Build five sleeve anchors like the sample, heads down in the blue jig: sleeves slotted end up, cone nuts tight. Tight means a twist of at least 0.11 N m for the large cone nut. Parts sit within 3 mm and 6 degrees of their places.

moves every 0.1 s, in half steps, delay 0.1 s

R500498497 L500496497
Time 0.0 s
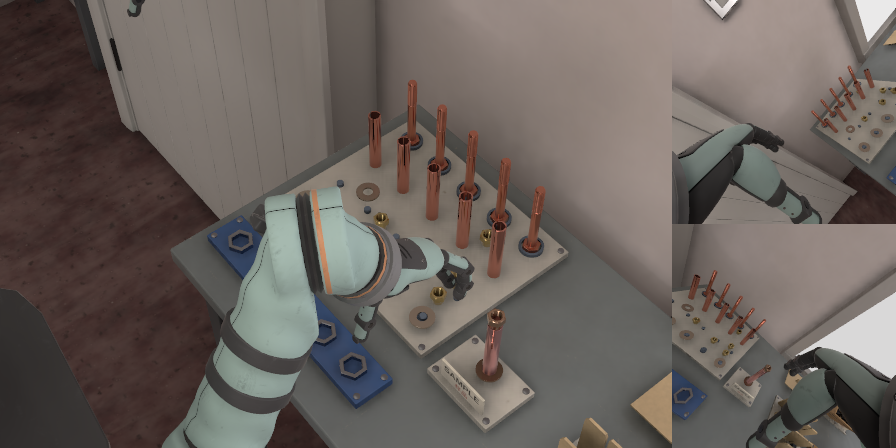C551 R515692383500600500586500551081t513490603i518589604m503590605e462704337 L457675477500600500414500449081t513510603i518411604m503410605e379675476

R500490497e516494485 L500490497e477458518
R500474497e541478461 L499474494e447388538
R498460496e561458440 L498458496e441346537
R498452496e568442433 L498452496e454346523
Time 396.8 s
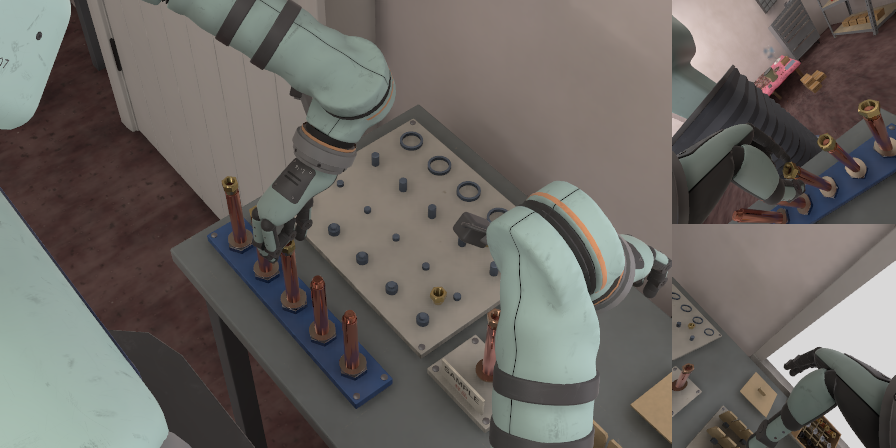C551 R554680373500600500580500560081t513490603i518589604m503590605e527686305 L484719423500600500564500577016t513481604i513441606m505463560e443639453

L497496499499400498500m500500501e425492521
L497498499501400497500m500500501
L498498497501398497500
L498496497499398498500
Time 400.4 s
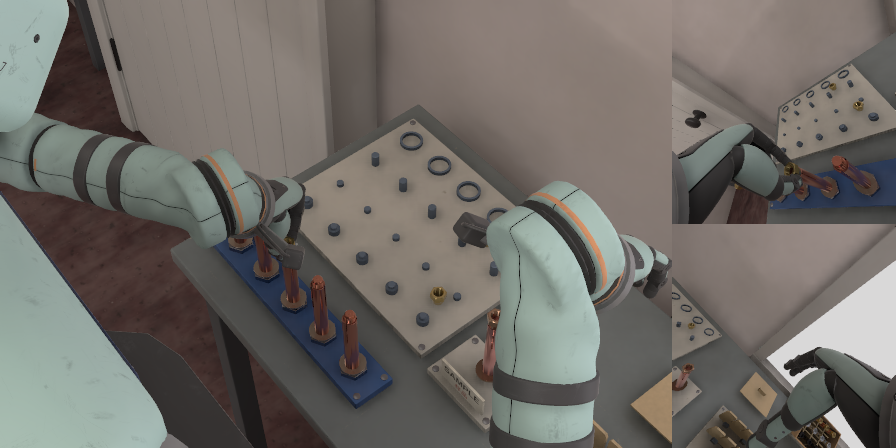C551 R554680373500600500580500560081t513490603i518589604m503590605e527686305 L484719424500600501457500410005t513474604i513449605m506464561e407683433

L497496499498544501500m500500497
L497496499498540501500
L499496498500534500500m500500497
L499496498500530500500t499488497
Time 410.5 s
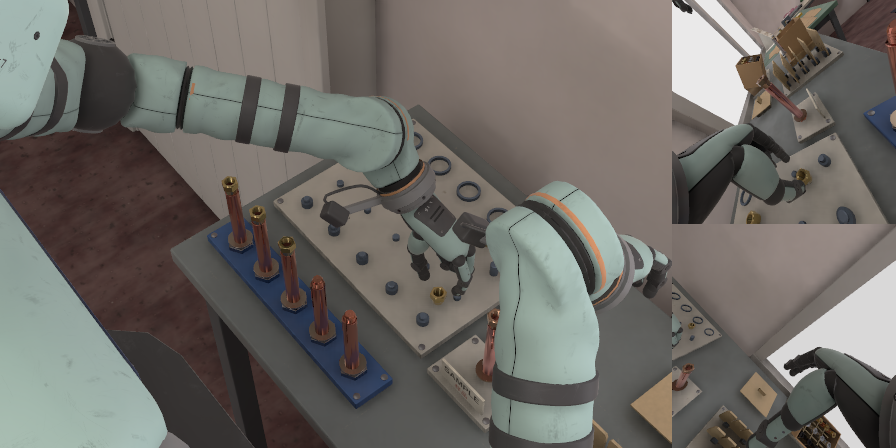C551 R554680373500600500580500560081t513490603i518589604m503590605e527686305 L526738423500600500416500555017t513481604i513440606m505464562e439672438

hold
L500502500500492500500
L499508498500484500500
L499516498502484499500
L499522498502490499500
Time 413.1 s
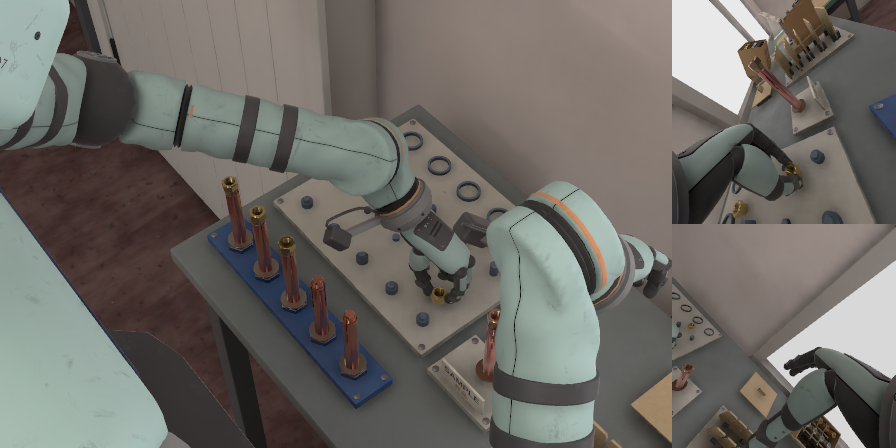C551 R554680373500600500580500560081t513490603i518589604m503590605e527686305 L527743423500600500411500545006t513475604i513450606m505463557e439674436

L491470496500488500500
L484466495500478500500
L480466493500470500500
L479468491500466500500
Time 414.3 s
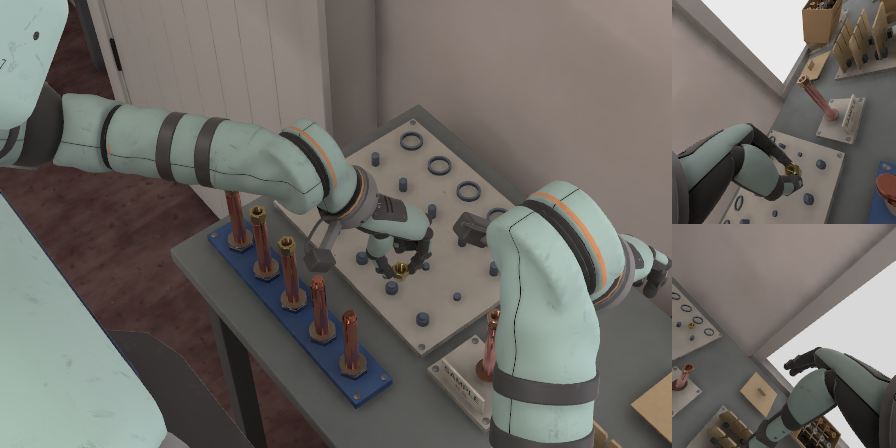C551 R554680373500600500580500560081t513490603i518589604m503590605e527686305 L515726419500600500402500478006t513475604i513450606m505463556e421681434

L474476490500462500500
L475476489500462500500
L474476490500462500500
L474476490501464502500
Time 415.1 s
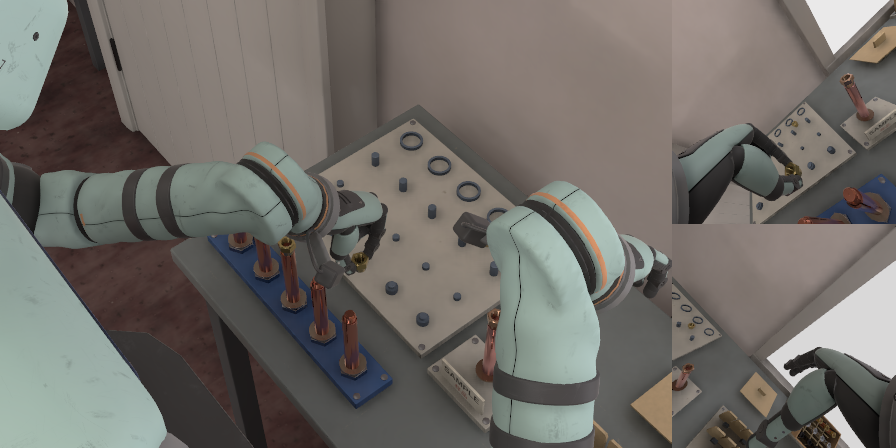C551 R554680373500600500580500560081t513490603i518589604m503590605e527686305 L503716416501600500431501428006t513475604i513450606m505463556e417693417

L471480489501464502500
L473482488501464502500
L471484489501466502500
L470488487500472500500
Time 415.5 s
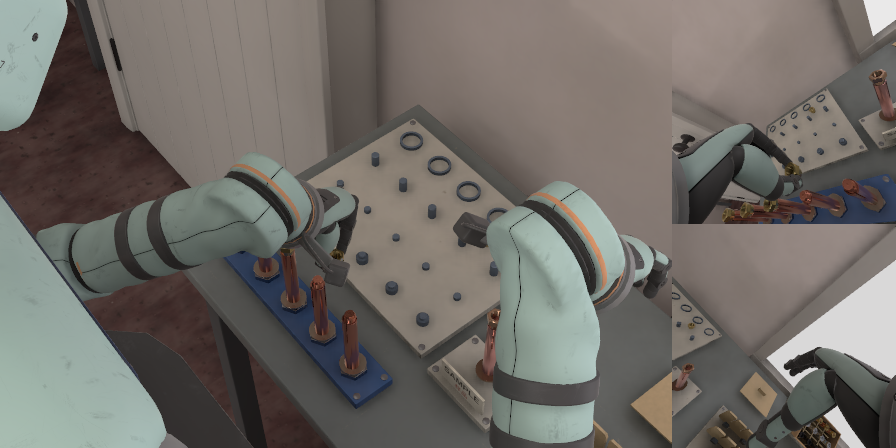C551 R554680372500600500580500560081t513490603i518589604m503590605e527686305 L497712414500600500453500412006t513475604i513450606m505463556e418699402

L476500490500486500500
L487510493
L495510498501500502500
L497508499
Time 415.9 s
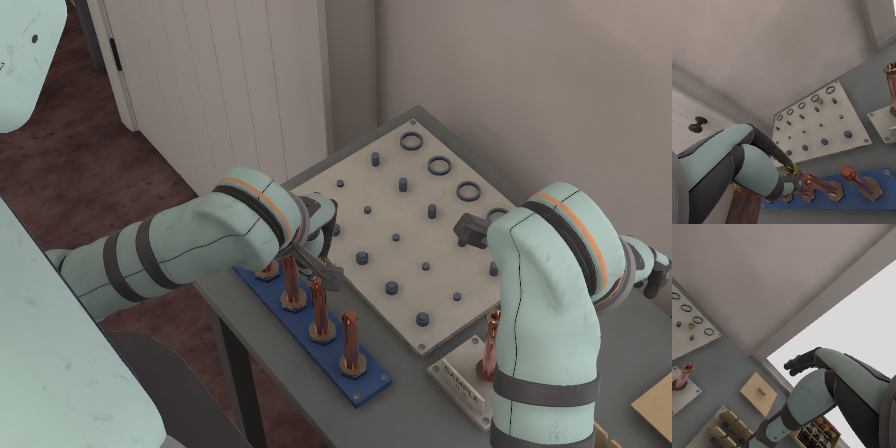C551 R554680372500600500580500560081t513490603i518589604m503590605e527686305 L493713412500600500462500408006t513475604i513450606m505463556e416700394

L499504498
hold
L499498498
hold
hold
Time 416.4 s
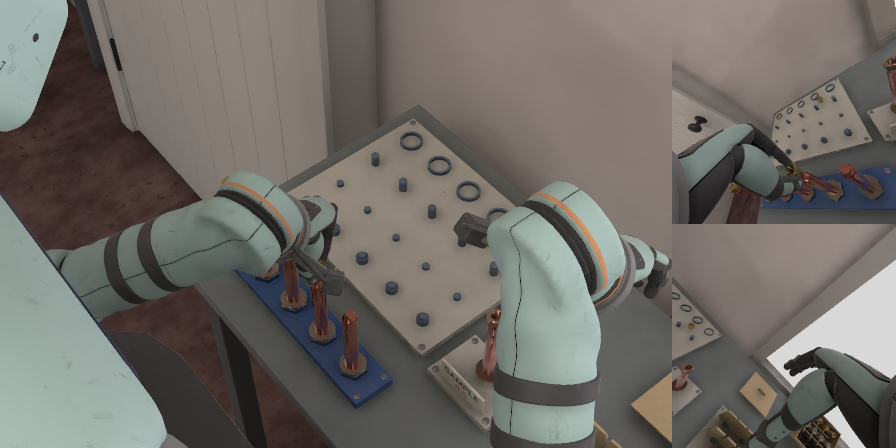C551 R554680372500600500580500560081t513490603i518589604m503590605e527686305 L493714413500600500462500408006t513475604i513450606m505463556e416700394

L497502499t501489497i501510497m500500499
L497506499t501487496i502512496m500499498
L497506499
L497506499m500499498
L497506499t501488497e495498512
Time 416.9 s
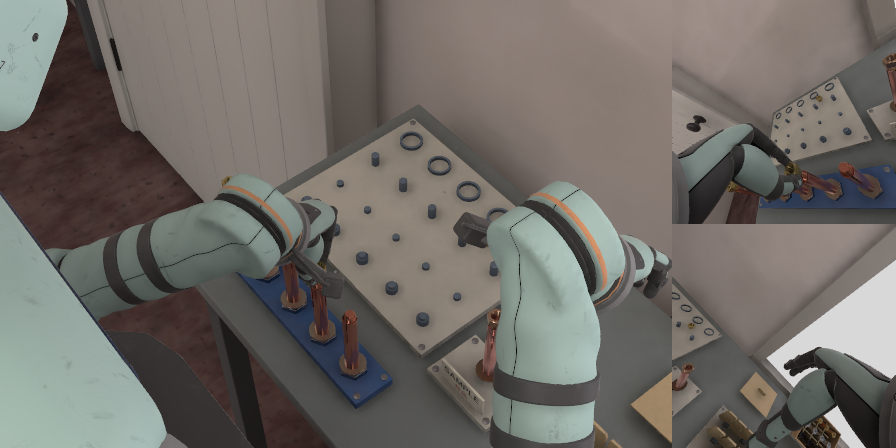C551 R554680372500600500580500560081t513490603i518589604m503590605e527686305 L493715413500600500462500408006t513474604i513450606m505462554e415700395

L499504498499500498500
L499500498
hold
L497500499500506500500
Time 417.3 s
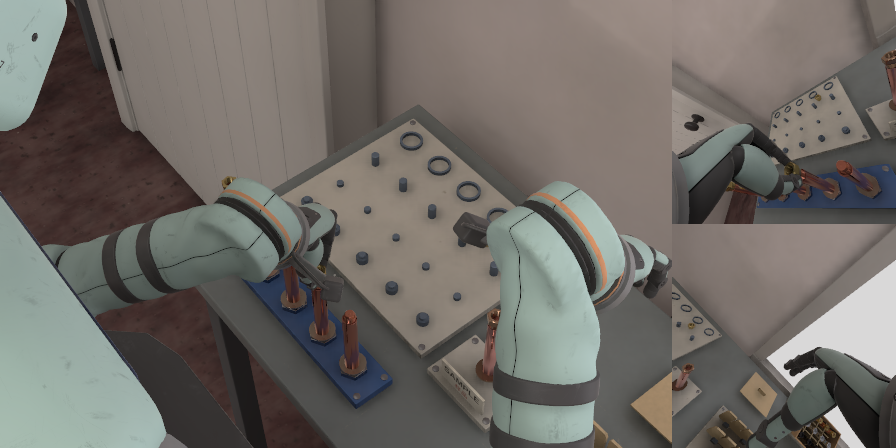C551 R554680372500600500580500560081t513490603i518589604m503590605e527686305 L493717412500600500462500408006t513474604i513450606m505462553e414700397

L499500498500514500500
L500498500500534500500
L500500500500558500500e462470597
L498500501500584500500
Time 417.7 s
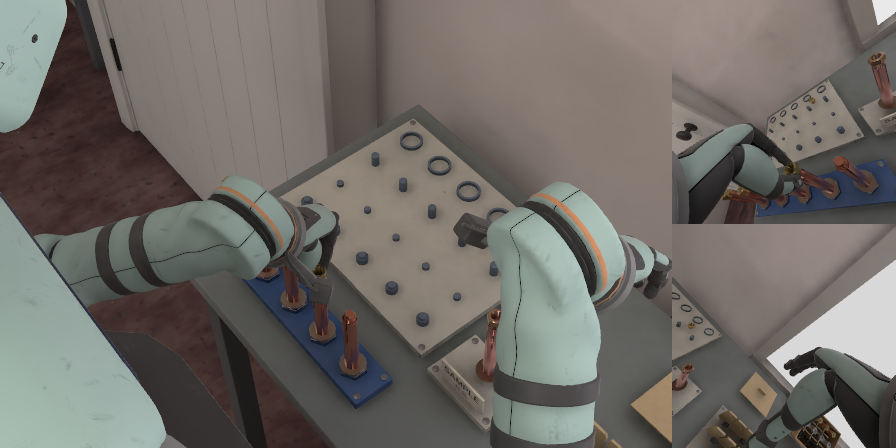C551 R554680372500600500580500560081t513490603i518589604m503590605e527686305 L493717412500600500450500414006t513474605i513450606m505462553e411699402

L497500499498602501500
L497500499498608501500
L497500499498610501500
L498500497498610501500
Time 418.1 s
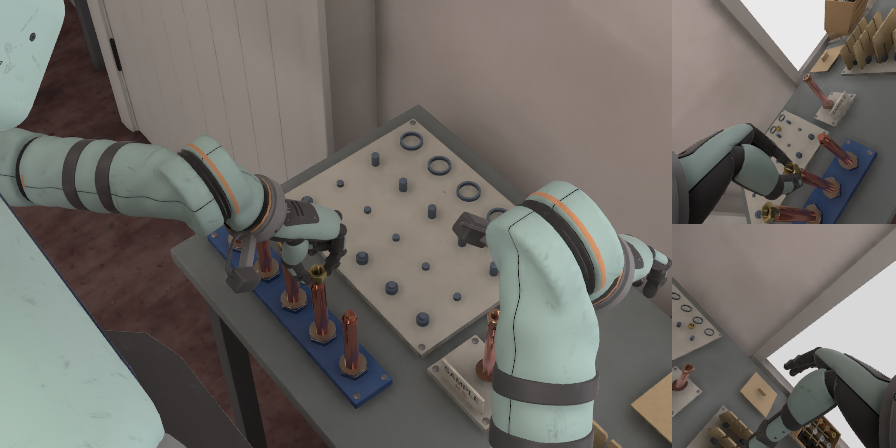C551 R554680373500600500580500560081t513490603i518589604m503590605e527686305 L493717412500600501406500467006t513474605i513450606m505462553e402683431

L498500497497610499500
L499498498497610499500
L499498503497608499500
L499498503498608501500e563466522
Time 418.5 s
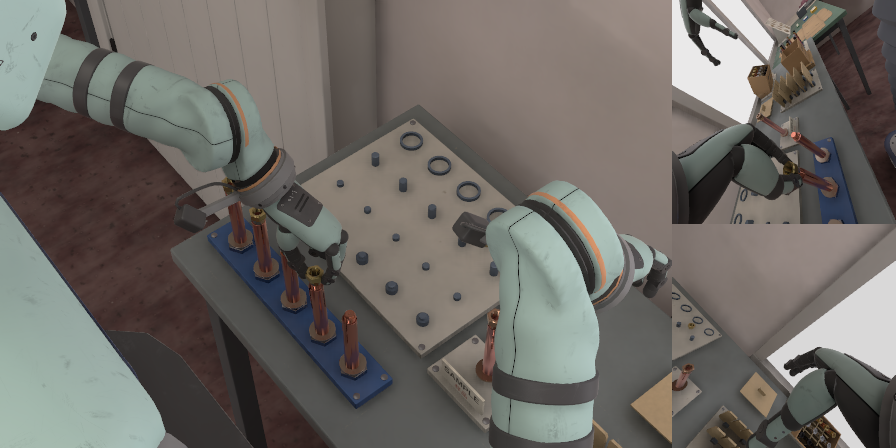C551 R554680373500600500580500560081t513490603i518589604m503590605e527686305 L492717412499600501412499547006t513474604i513450606m505462553e406662449

L500498500498610501500
L501498497497610499500
L500498496498610501500
L500498496500610500500
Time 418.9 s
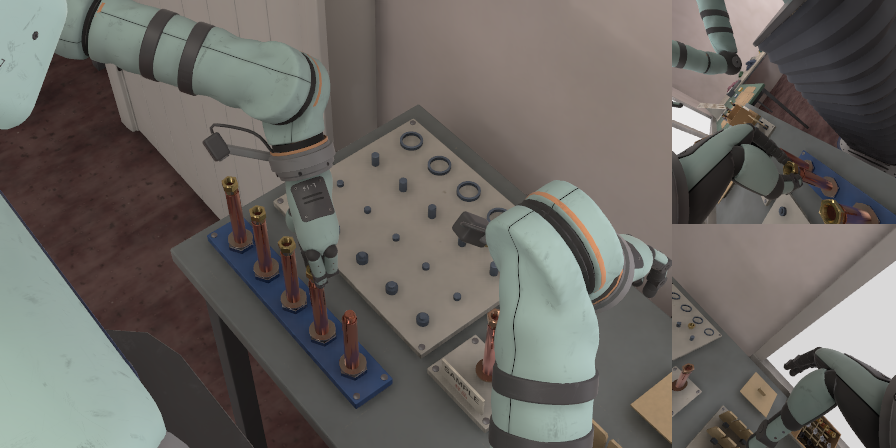C551 R554680373500600500580500560081t513490603i518589604m503590605e527686305 L492717412500600500474500597006t513474604i513450606m505462553e421657452

L499498498500610500500
L499498498501610502500
L499498498501612502500
L499498498500612500500
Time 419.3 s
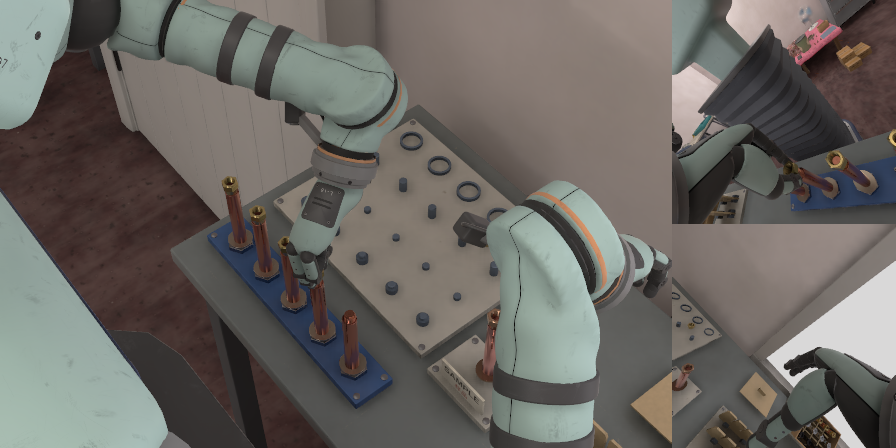C551 R554680373500600500580500560081t513490603i518589604m503590605e527686305 L492717412500600500553500585006t513474604i513450606m505462553e440655449

L499498498502610499500
L497498499503610501500
L497498499501610502500
L500498500500610500500
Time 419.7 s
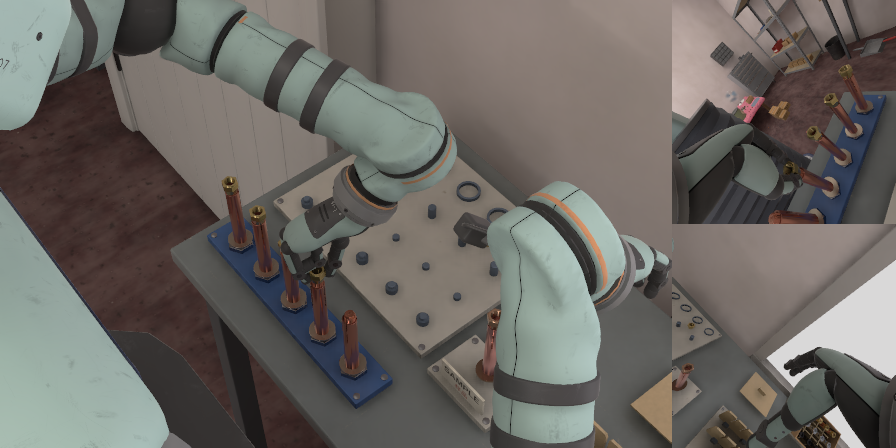C551 R554680372500600500580500560081t513490603i518589604m503590605e527686305 L492717412500600500598500518006t513474605i513450606m505462553e454652443

L500498500502608499500e526484490
L499498498502608499500e521474497
L497498499501600502500
L497498499501560502500
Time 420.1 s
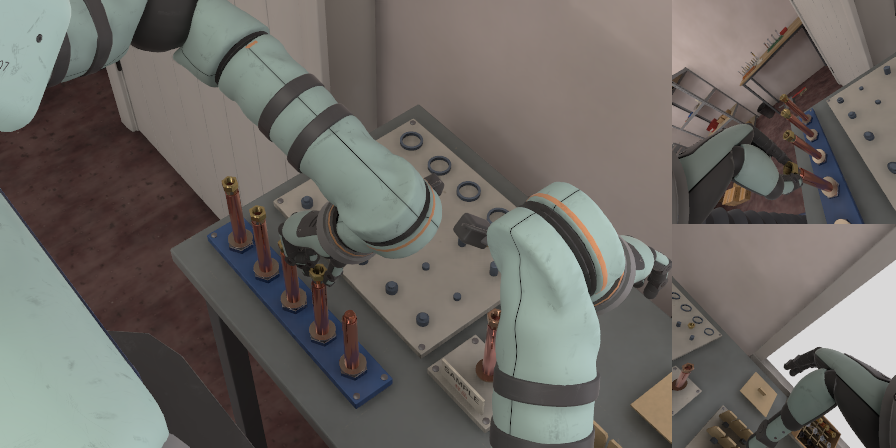C551 R554680372500600500580500560081t513490603i518589604m503590605e527686305 L493717412501600500579499439006t513474605i513450606m505462553e460649441

L497498499500520500500
hold
hold
hold
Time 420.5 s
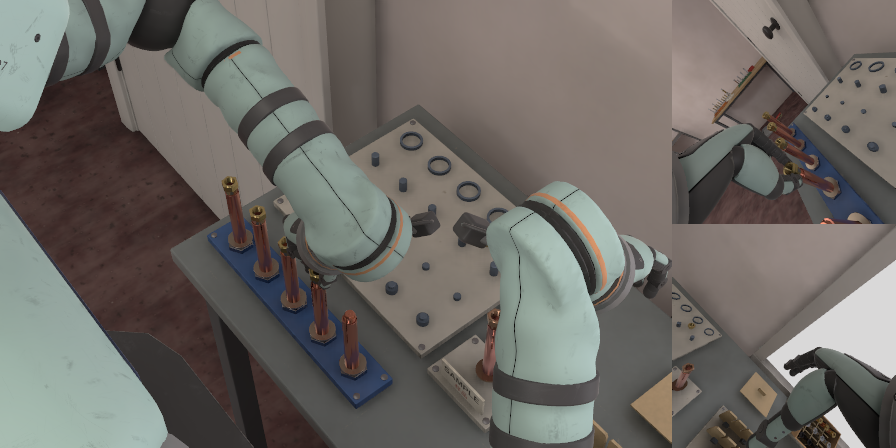C551 R554680373500600500580500560081t513490603i518589604m503590605e527686305 L492717412500600500559500419006t513474605i513450606m505462553e459649441

hold
hold
L498500501
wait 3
L499498498500498500500t500494498i501506498
L497498499500494500500t501500500i500501500
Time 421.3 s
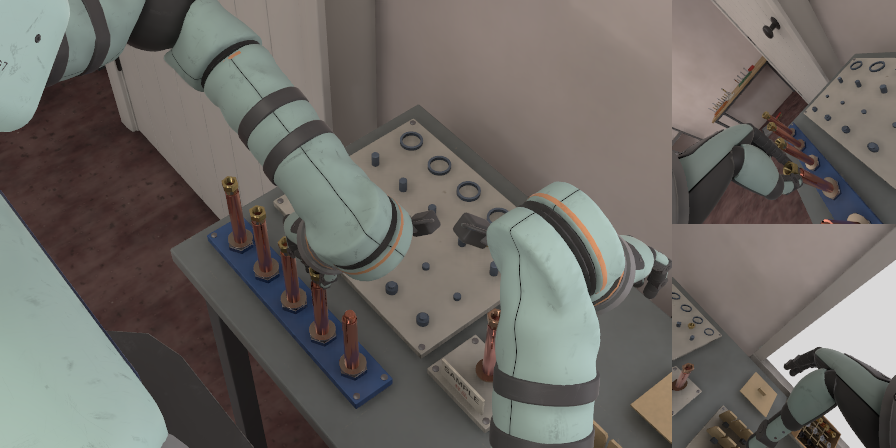C551 R554680372500600500580500560081t513490603i518589604m503590605e527686305 L492717413500600500559500420006t513474605i513450606m505462553e458650441

L497500499500486500500t500501500i500499500
L500498500502474499500t500502500i500498500
L499498498502452499500t500502500i500498500
L497498499500430500500t500503500i500497500
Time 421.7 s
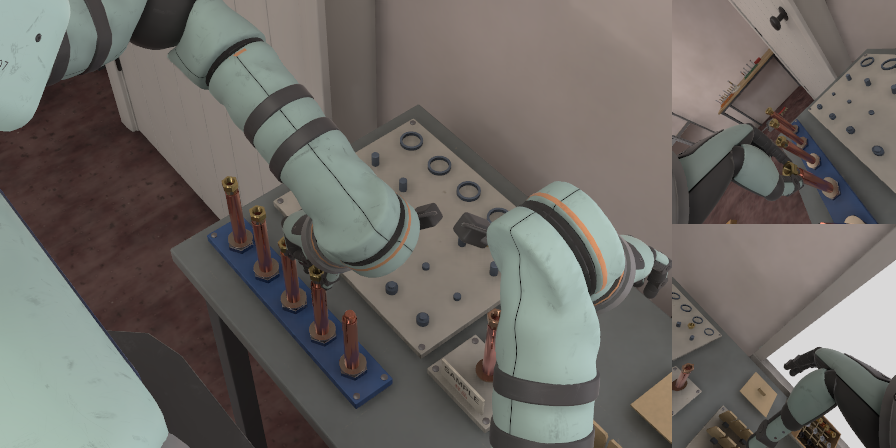C551 R554680372500600500580500560081t513490603i518589604m503590605e527686305 L493718413500600500568500427008t513476605i513448606m505462553e459648441

L497496499500414500500t500506500i500493500m500501503
L499496498500404500500m500500504
L499496498500400500500t500503500m500501506
L497496499499400498500t499500500
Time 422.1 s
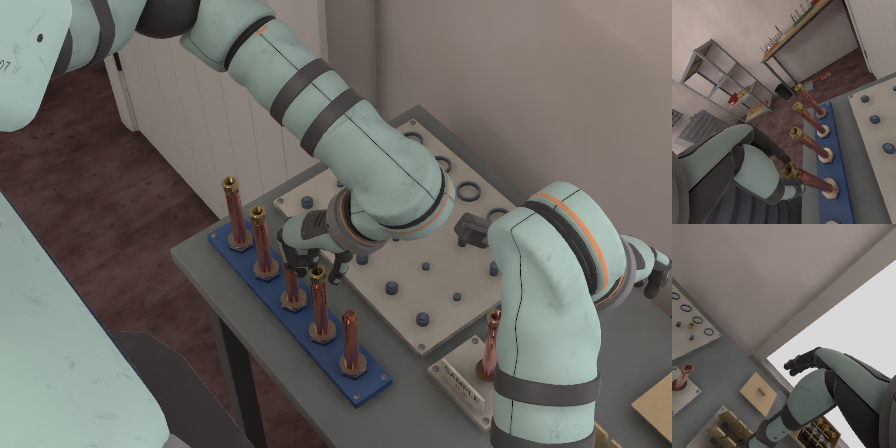C551 R554680372500600500580500560081t513490603i518589604m503590605e527686305 L492718412500600501598500481016t513481605i513443606m505463555e460646442

L496498497499400498500m500500503
L498498497497400499500m500500502
L499496498497400499500t500499500m500500502
L497496499500400500500
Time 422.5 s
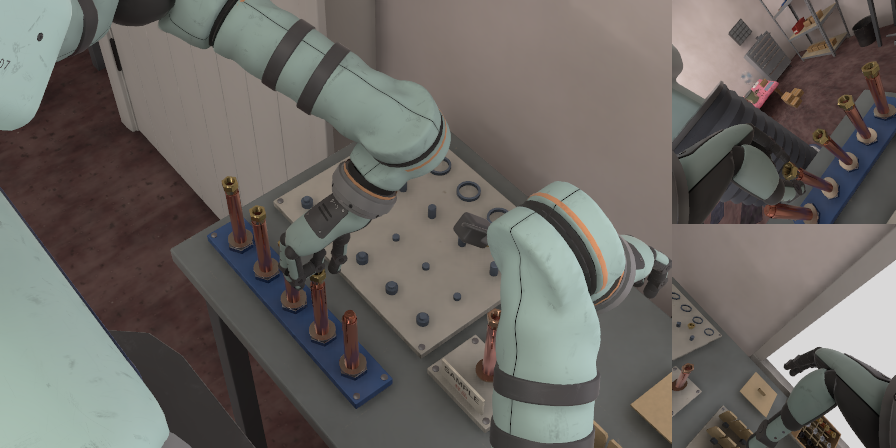C551 R554680373500600500580500560081t513490603i518589604m503590605e527686305 L492717412500600500584500555017t512481605i513440606m505463560e452646447

L497498499500400500500m500500502
L499498498499400498500
L497498499499400498500
L497498499501400497500
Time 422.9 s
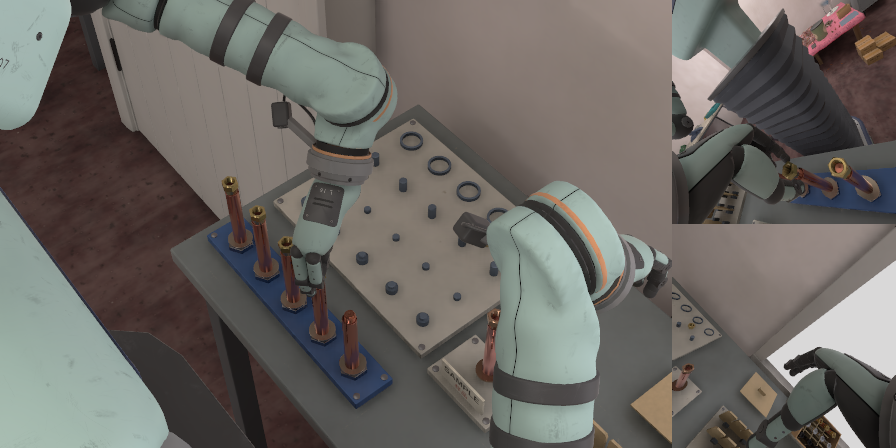C551 R554680373500600500580500560081t513490603i518589604m503590605e527686305 L493717412499600500522500598016t513481605i513440606m505463562e436647453

L499496498502400499500
L498496497500400500500
L496498497501402497500
L497498495501404497500
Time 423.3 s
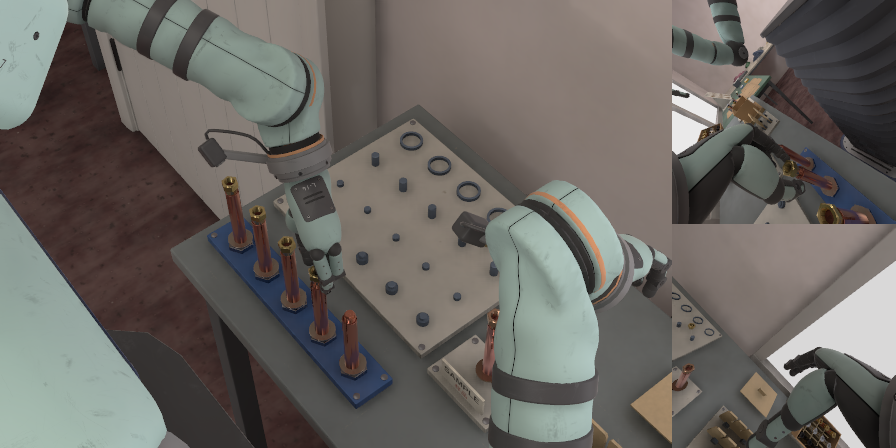C551 R554680373500600500580500560081t513490603i518589604m503590605e527686305 L493717413498600501447499585016t513481605i513440606m505463562e420646457

L498498492499404498500
L499496494501402497500
L501496497503400498500
L502494499503398498500
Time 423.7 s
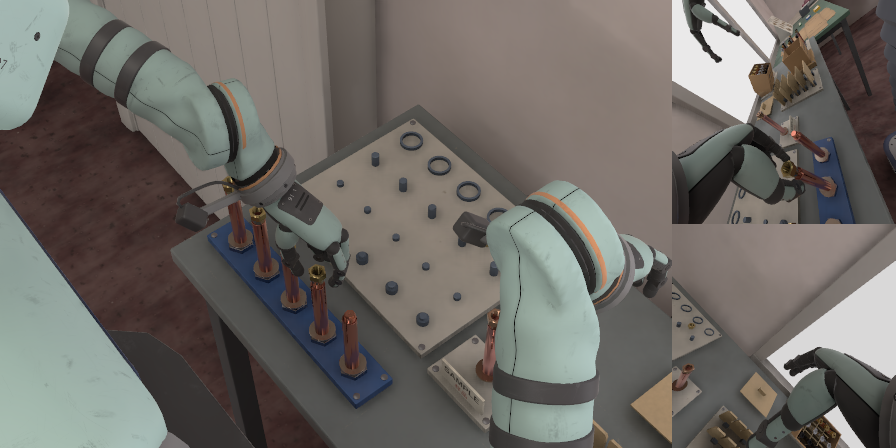C551 R554680373500600500580500560081t513490603i518589604m503590605e527686305 L492718412498600499404499527016t513481605i513440606m505463562e409653454

L500494500503396498500
L500496500503396498500
L501496497503398498500
L501494497504400500500
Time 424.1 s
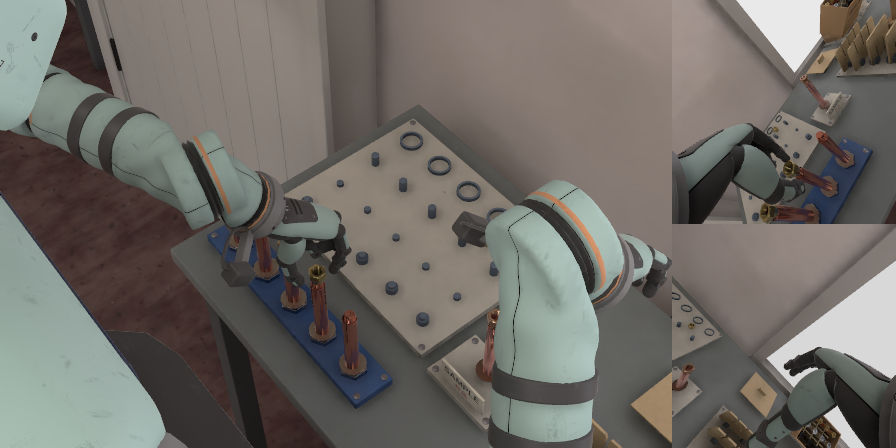C551 R554680373500600500580500560081t513490603i518589604m503590605e527686305 L493717413499600498412498452016t513481605i513440606m505463562e408674441

L498494497505416502500
L496496497505438502500
L496496497505460502500
L497496499504478500500
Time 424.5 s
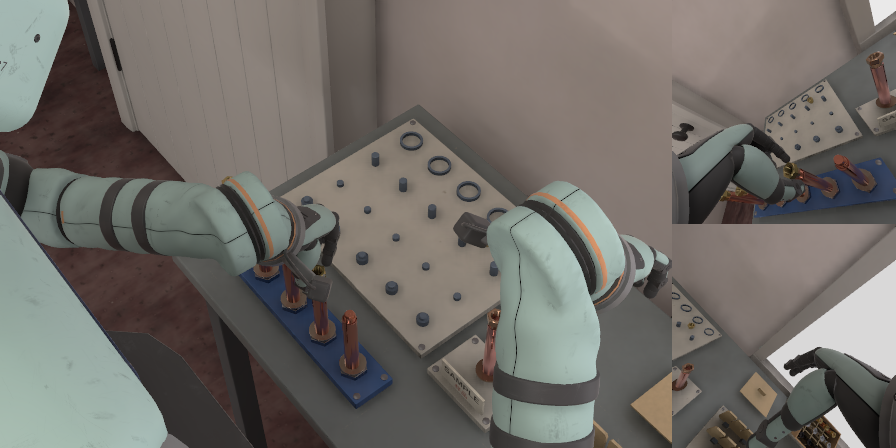C551 R554680372500600500580500560081t513490603i518589604m503590605e527686305 L493717412500600498457499410016t513481605i513440606m505463562e415693417

hold
hold
L499496498501500502500
hold
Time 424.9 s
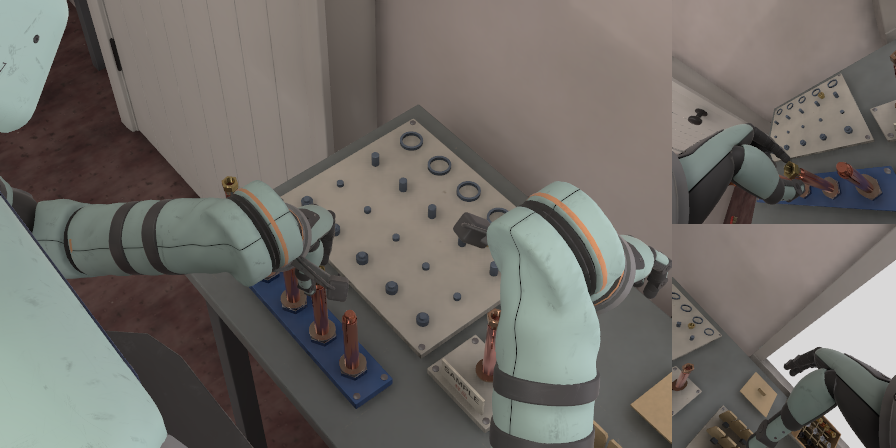C551 R554680373500600500580500560081t513490603i518589604m503590605e527686305 L493717413500600500466500406016t513481605i513440606m505463562e416696411

hold
hold
hold
Lt500494500i500507500
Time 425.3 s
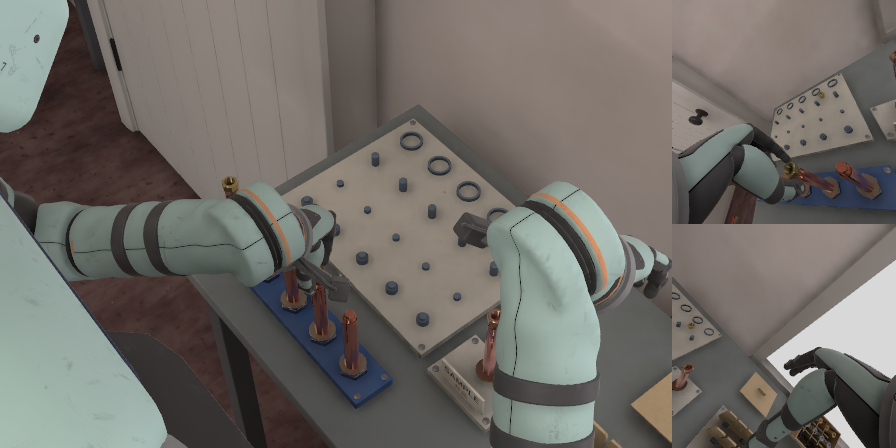C551 R554680372500600500580500560081t513490603i518589604m503590605e527686305 L493717412499600500466500406016t513481605i513440606m505463562e416696410

L499496498499502498500
L499496498499504498500i500507500
L499496498500504500500t500495500i500508500
Lt500495500i501508500
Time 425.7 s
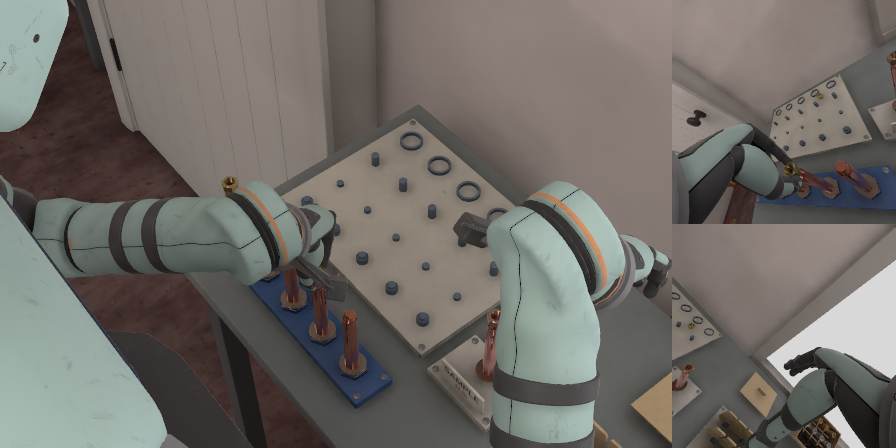C551 R554680373500600500580500560081t513490603i518589604m503590605e527686305 L493717412500600500465500406008t513475605i513447606m505463562e416696411

L497498499502504499500t500498500i500504499
L497498499502510499500t500494498i501507497m500500499
L497498499500518500500t501490496i502511495m500500497
L499498498500536500500t501487495i502512495e487462571
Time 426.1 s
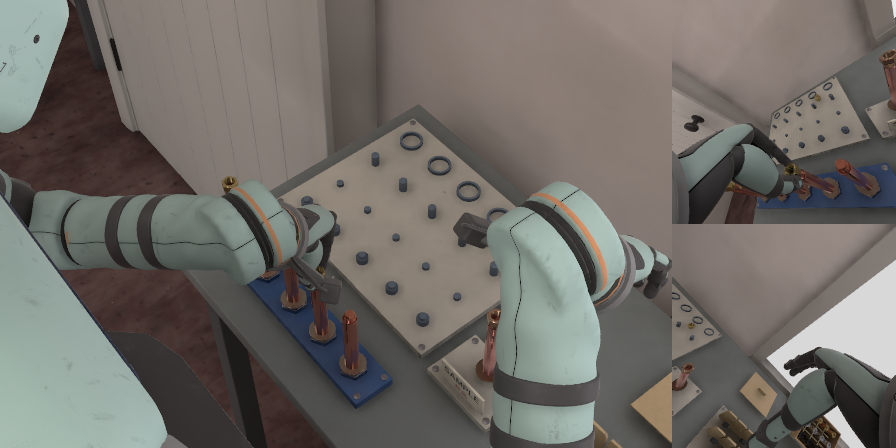C551 R554680372500600500580500560081t513490603i518589604m503590605e527686305 L493717412500600500459501409006t513475605i513449606m505463562e415695414

L499498498500558500500t501488496m500500497
L498498501498582501500m500500497
L497496499498600501500t500489497
L497496499498608501500
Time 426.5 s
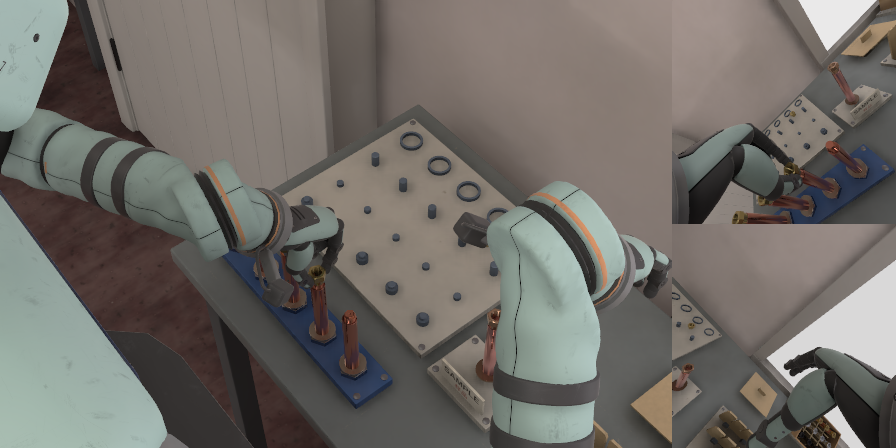C551 R554680373500600500580500560081t513490603i518589604m503590605e527686305 L493717412500600501420500440005t513474604i513450605m505463558e411682434

L499498498498610501500m500500497
L498498497498612501500
L498498497497610499500
L500496500496600500500m500500498e552390544
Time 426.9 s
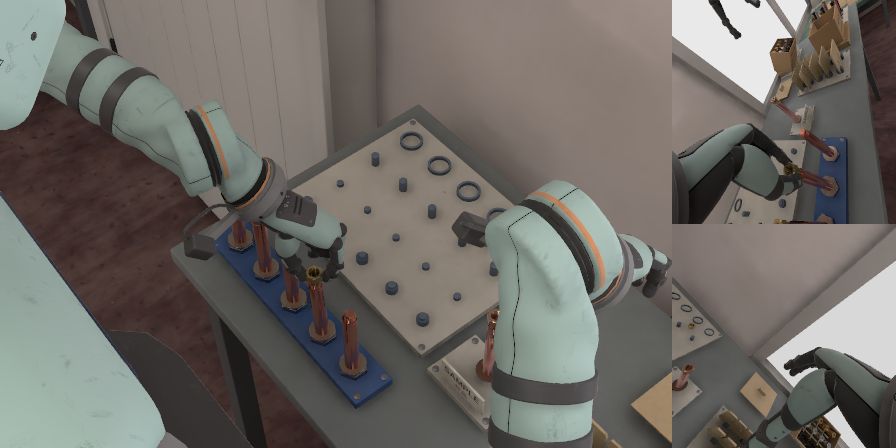C551 R554680373500600500580500560081t513490603i518589604m503590605e527686305 L492717412499600501402499518005t513474604i513450605m506463555e408658451

L501496502498590501500
L502498503500588500500
L501498502500592500500
L501496497498596501500
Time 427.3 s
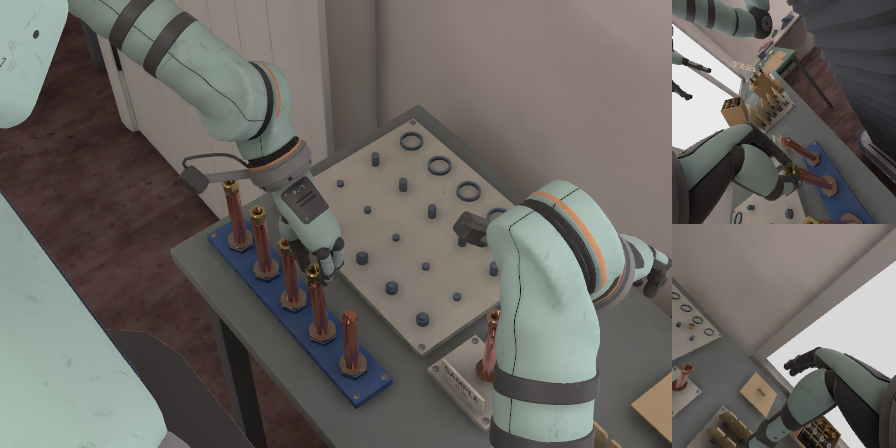C551 R554680373500600500580500560081t513490603i518589604m503590605e527686305 L492717413500600502436499577005t513474604i513450605m506463554e420639458

L500496496497602502500
L500498496498608501500
L502498495500610500500
L500498496500610500500e594502471
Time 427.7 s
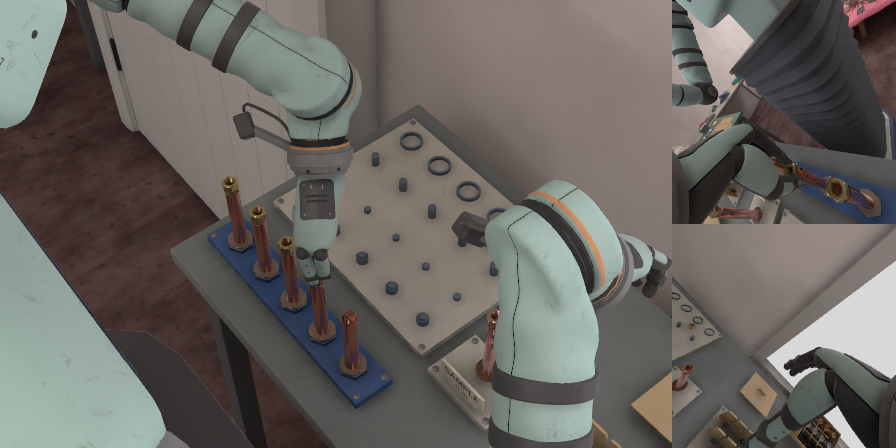C551 R554680373500600500580500560081t513490603i518589604m503590605e527686305 L492717413501600500509500600005t513474604i513450605m506463554e432642456

L501498497501610502500
L501498497501610502500
L498498497503612501500
L499498498503612501500
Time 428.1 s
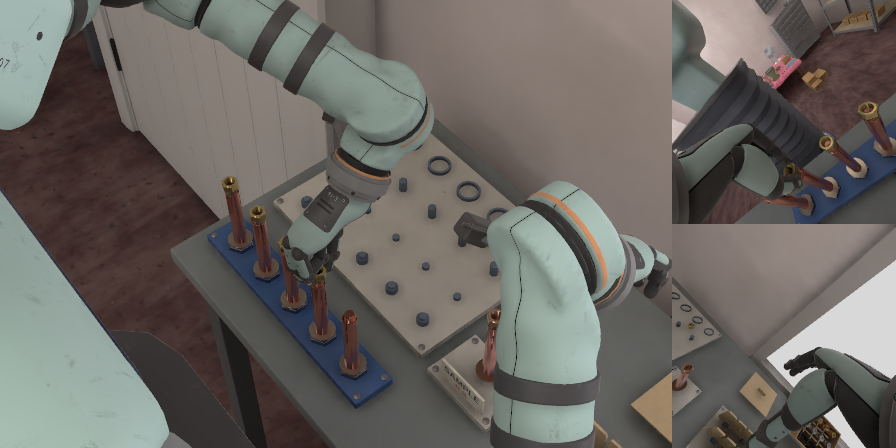C551 R554680373500600500580500560081t513490603i518589604m503590605e527686305 L493717412500600499579500561005t513474604i513450605m506463554e450643449

L499498498503610501500
L499498498502610499500
L499498498502610499500e533490477
L499498498503610501500
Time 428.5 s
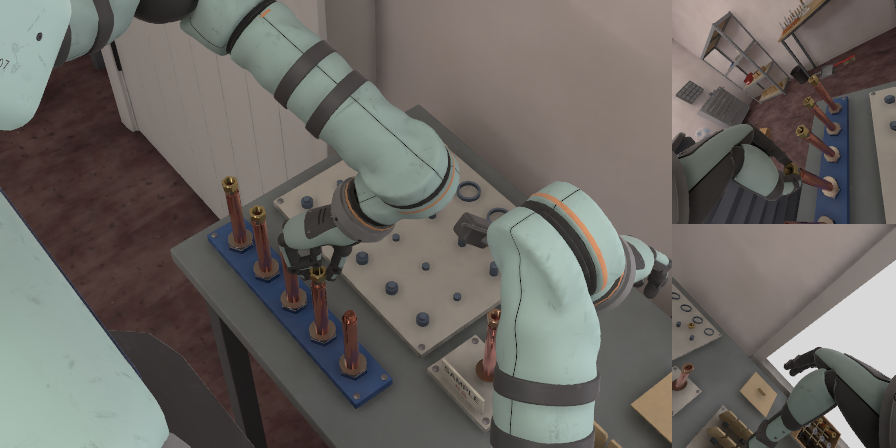C551 R554680372500600500580500560081t513490603i518589604m503590605e527686305 L493717412501600499598499482005t513474604i513450605m506463554e461642442

L499498498501608502500
L499498498500594500500
L499498498502552499500
L497498499502516499500
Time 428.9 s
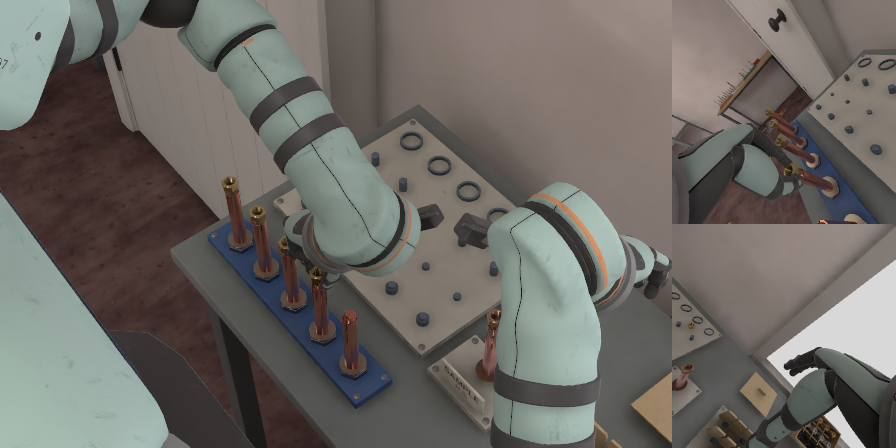C551 R554680372500600500580500560081t513490603i518589604m503590605e527686305 L493717412500600500561500421005t513474604i513450605m506463554e463642441

hold
L499498498
L499498498500498500500t500493498i501507498m500500499
L499498498500496500500t500498500i500502500m500500499
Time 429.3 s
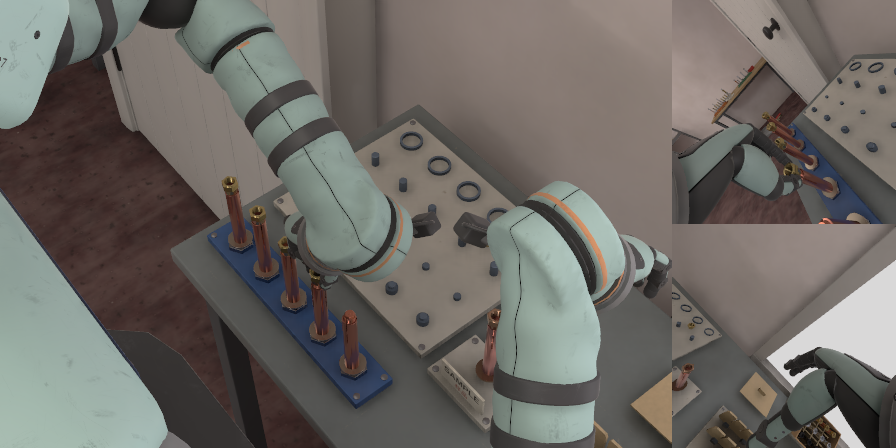C551 R554680373500600500580500560081t513490603i518589604m503590605e527686305 L493717412500600500559500419005t513474604i513450605m506463554e463643441

L499498498500492500500t500501500i500499500m500500501
L497498499500484500500t500502500i500499500m500500501
L497498499500470500500t500502500i500498500
L499498498500448500500t500503500i500498500
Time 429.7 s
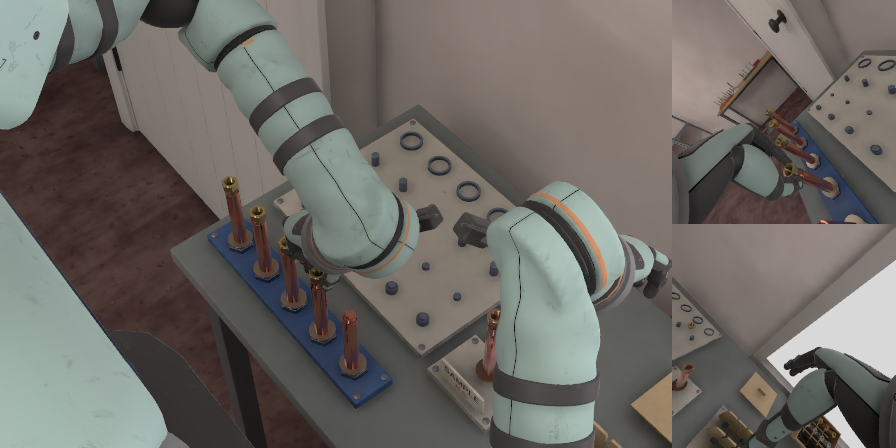C551 R554680372500600500580500560081t513490603i518589604m503590605e527686305 L493717412500600500567500426008t513476605i513448606m506463554e463642440

L499496498500426500500t501505500i500493500m500500502
L499496498500412500500t500504500
L497496499500402500500t500502500m500502504
L497496499499400498500m500500505
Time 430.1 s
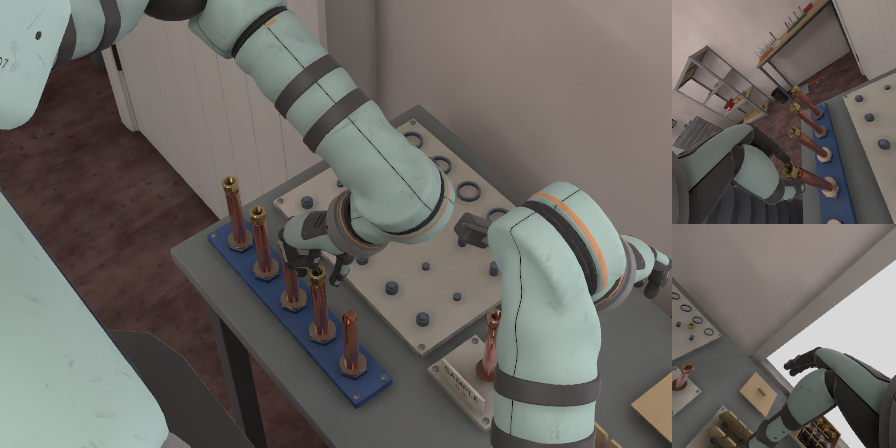C551 R554680372500600500580500560081t513490603i518589604m503590605e527686305 L493717412500600500597500475015t513480605i513442606m506463556e464640440

L498498501499400498500m500500505
L498498501500398500500m500499504
L497496499500398500500
L497496499499400498500
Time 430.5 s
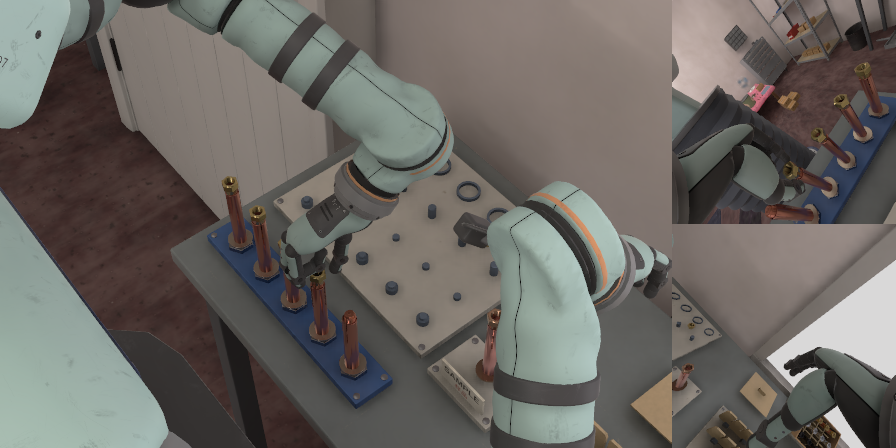C551 R554680373500600500580500560081t513490603i518589604m503590605e527686305 L493717412500600501586500551016t513480605i513441606m506463561e457640445

L497498499499400498500
L497498499499400498500
L497498499499400498500
L497498499499400498500
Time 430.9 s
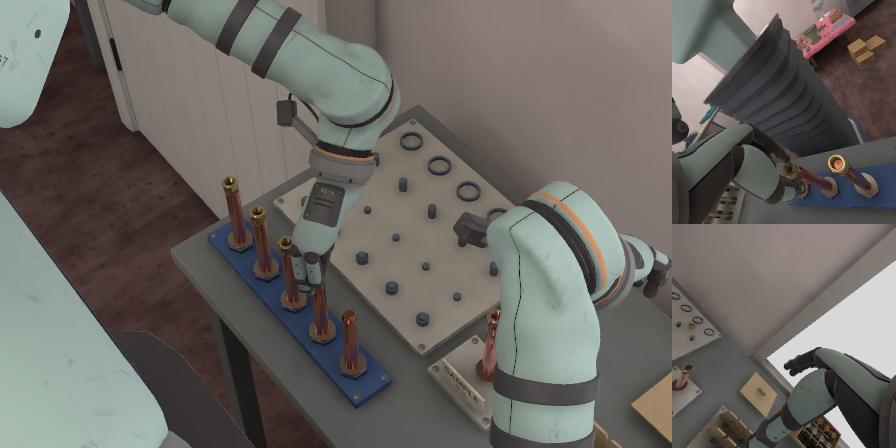C551 R554680373500600500580500560081t513490603i518589604m503590605e527686305 L493717412500600501527499596016t513480605i513441606m506463562e442641453

L497498499499400498500e428486522
L498496497499400498500
L498498497502402499500
L498496497502412499500
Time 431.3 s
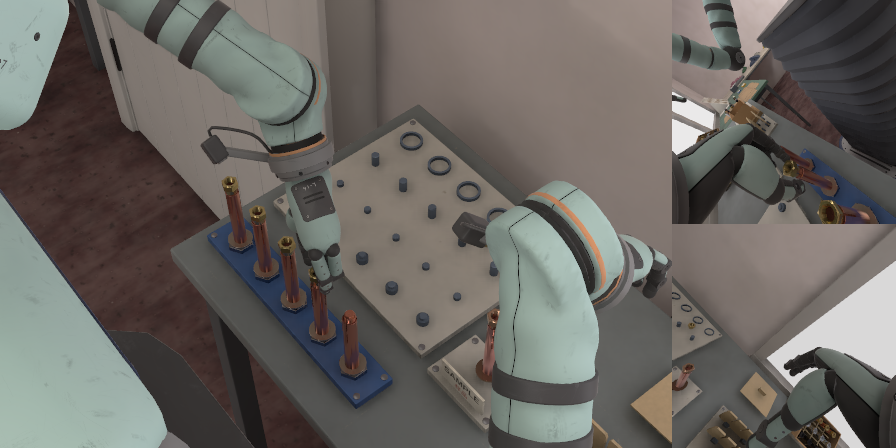C551 R554680373500600500580500560081t513490603i518589604m503590605e527686305 L493717413499600501452499588016t513480605i513441606m506463562e427638458

L497496490499420498500e452520500
L496496489497418499500e423580486
L496498497499406498500e423602472
L498498501501398497500
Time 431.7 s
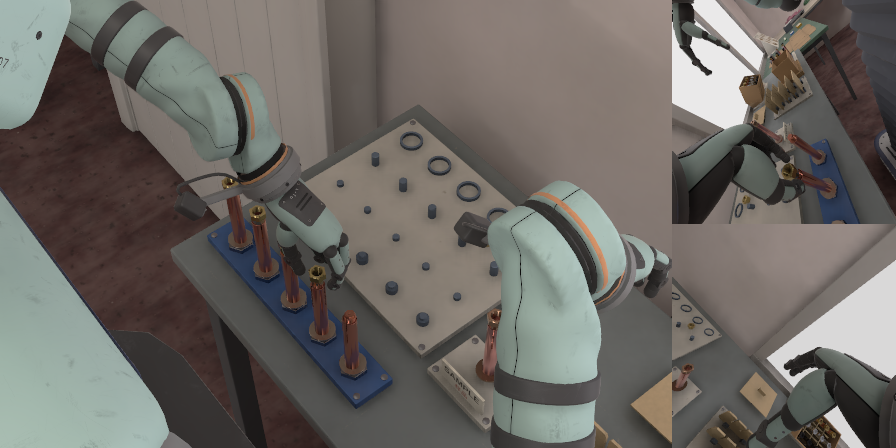C551 R554680373500600500580500560081t513490603i518589604m503590605e527686305 L492717412498600499409499541016t513480605i513441606m506463562e416642457

L501496502503396498500
L503496501503394498500
L502496499503396498500
L501496497503396501500
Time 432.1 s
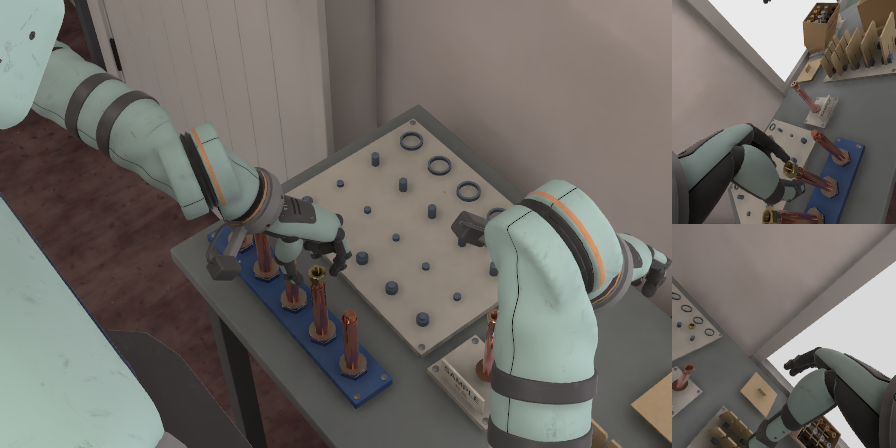C551 R554680373500600500580500560081t513490603i518589604m503590605e527686305 L493717412500600499406500465016t513480605i513441606m506463562e409664448

L499498498503396501500
L498498497503410501500
L498496497504432503500e529576392
L496498497504454503500
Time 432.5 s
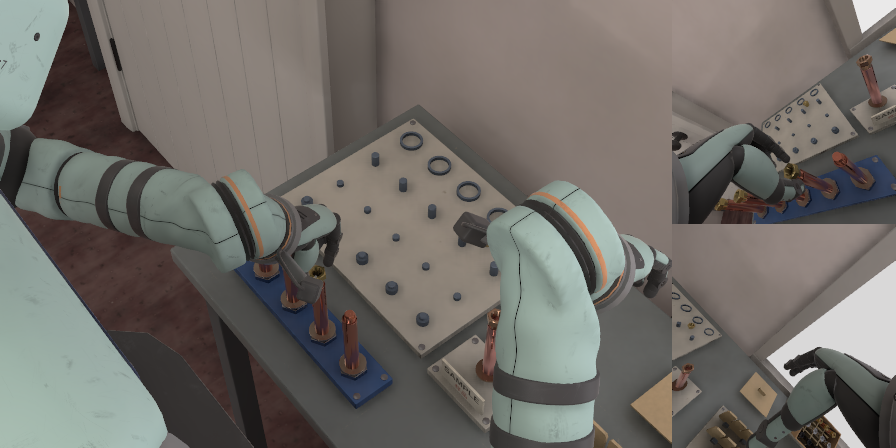C551 R554680373500600500580500560081t513490603i518589604m503590605e527686305 L493717412501600499452499412016t513480605i513441606m506463562e414687427

L496498497503474501500
L496498497503488501500
L497498499501496502500
hold
